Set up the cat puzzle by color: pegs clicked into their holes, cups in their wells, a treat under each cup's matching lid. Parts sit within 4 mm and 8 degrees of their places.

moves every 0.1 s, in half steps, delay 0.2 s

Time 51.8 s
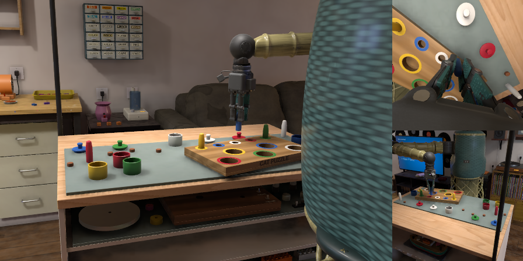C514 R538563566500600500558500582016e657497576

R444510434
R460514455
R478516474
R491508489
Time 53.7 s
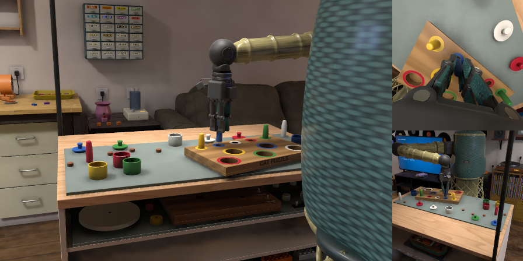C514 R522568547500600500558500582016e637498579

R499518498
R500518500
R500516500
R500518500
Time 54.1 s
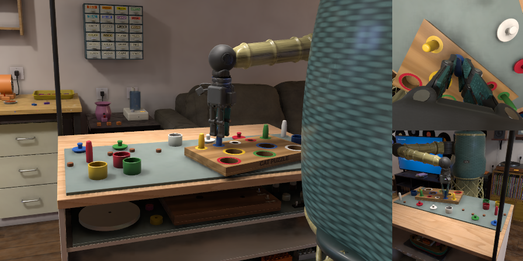C514 R522572547500600500558500582016e637500579

R500520500e501518502
R500518500e501518502
R500522500e501514502
R500526500e498510501
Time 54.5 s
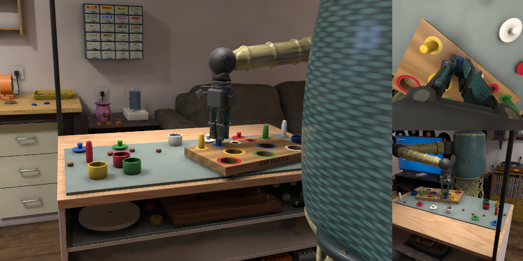C514 R522574547500600500558500582016e637501579

R500528500
R500522500
hold
hold
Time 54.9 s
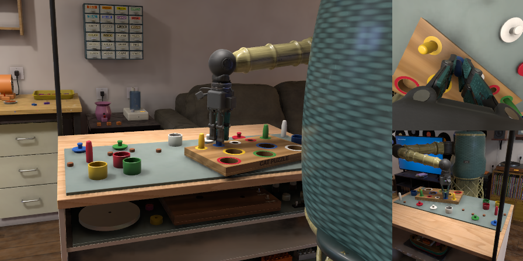C514 R522575547500600500558500582016e637502579

R501512502
R501502502497500500520
R500500500
R500500500500500500500
R500498500
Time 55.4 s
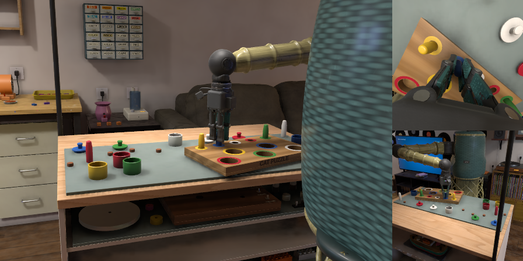C514 R522575547500600499558501582019e637502579

R500494500
R500478500
R500456500
R503430500
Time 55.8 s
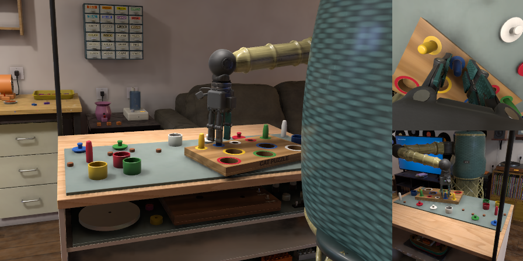C514 R522575547500600499558501582037e637502579

R510418510e518466497
R537440532e549484495
R563474555
R575496568
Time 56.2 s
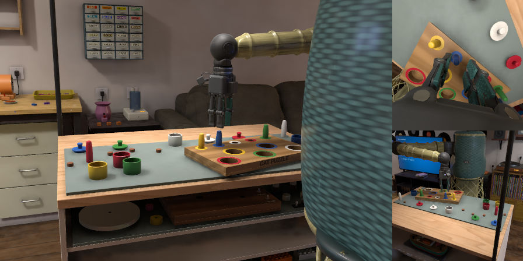C514 R523561548500600500558500582037e639495578

R575500568
R574498567e581508481
R574500567e580514479
R575500568
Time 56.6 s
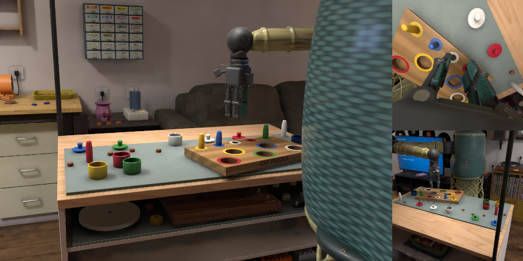C514 R538558562499600499558501582037e658494575

R575500568
R575500568
R574498567
R575500568e560512474
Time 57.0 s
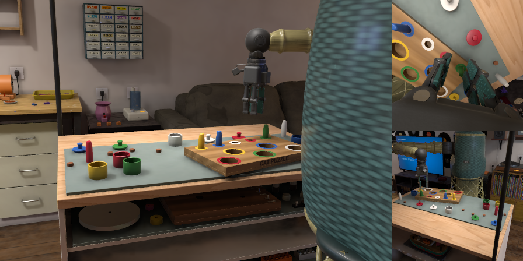C514 R555558577499600499558501582037e675496570

R576502566
R574506567
R573510565
R566516560
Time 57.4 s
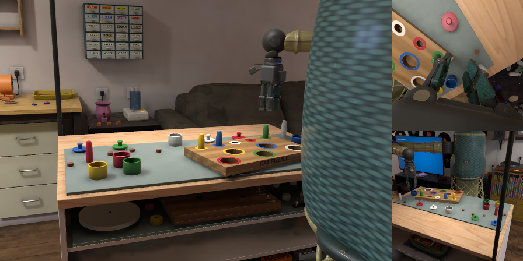C514 R571558593499600499558501582037e689498564

R557524555
R538528536
R521526517
R508514504
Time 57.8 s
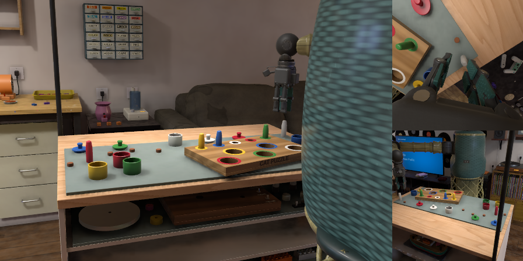C514 R586562606499600499558501582037e697499559

R502504499
hold
hold
R497498500
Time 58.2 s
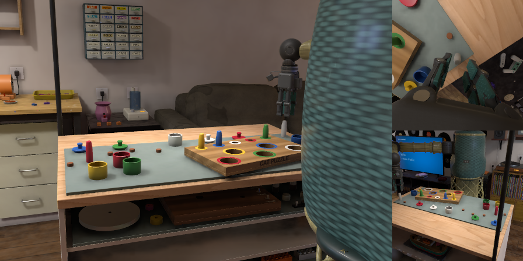C514 R589566609499600499558501582037e699500559

hold
R496498498
R496496498
R496498498
hold
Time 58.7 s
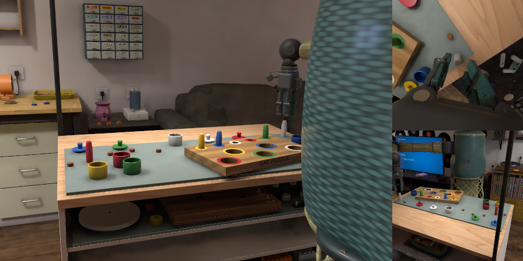C514 R589565609500600499558501582037e698500559

hold
hold
R500514500
R500530500e498514501
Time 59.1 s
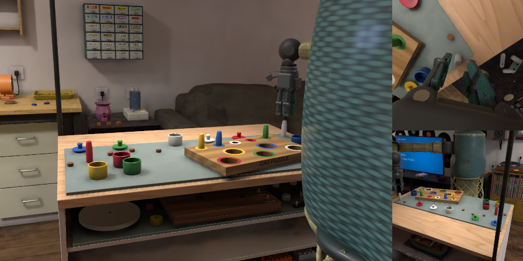C514 R588565609500600499558501582037e698500559

R500544500
R500550500
R499546498
R499536498
